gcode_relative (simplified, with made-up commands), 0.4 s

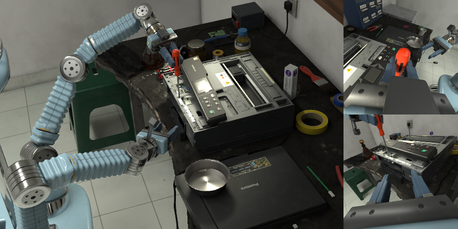R 511 4 164, 57 79 -24, 81 -59 0, 48. L 592 221 274, 30 -87 -39, -94 -33 0, 24. Camera 339 -1365 1298, 11 78 -62, 98 -19 -7

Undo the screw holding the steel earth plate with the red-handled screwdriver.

T1 G91 G1 X-0.1 Y0.2 Z0.0
T2 G91 G1 X-0.5 Y-0.2 Z-3.9 A0.0 B0.0 C0.0 S0.3
